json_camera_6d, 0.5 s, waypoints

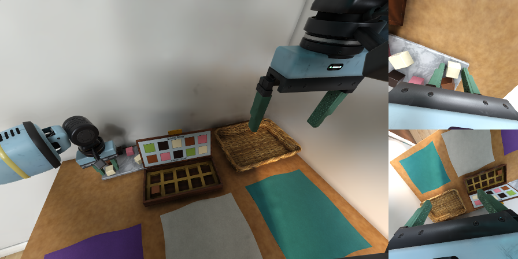R 170 -15 262, 0 73 68, -100 7 -7, 110. L -333 155 554, -1 73 68, -89 30 -34, 41. Base. Head -6 43. Camera 526, 0 -73 -68
{"right": {"position": [0.170, -0.015, 0.262], "rotation": [0.100, 0.678, -0.729, -0.995, 0.068, -0.073], "gripper": 0.110}, "left": {"position": [-0.333, 0.155, 0.554], "rotation": [0.453, 0.611, -0.649, -0.891, 0.302, -0.338], "gripper": 0.041}, "base": [0.000, 0.000, 0.000], "head": [-0.101, 0.749]}

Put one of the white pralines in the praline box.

{"right": {"position": [0.170, -0.015, 0.262], "rotation": [0.100, 0.678, -0.729, -0.995, 0.068, -0.073], "gripper": 0.110}, "left": {"position": [-0.334, 0.156, 0.555], "rotation": [0.453, 0.612, -0.648, -0.891, 0.302, -0.338], "gripper": 0.041}, "base": [0.000, 0.000, 0.000], "head": [-0.103, 0.748]}
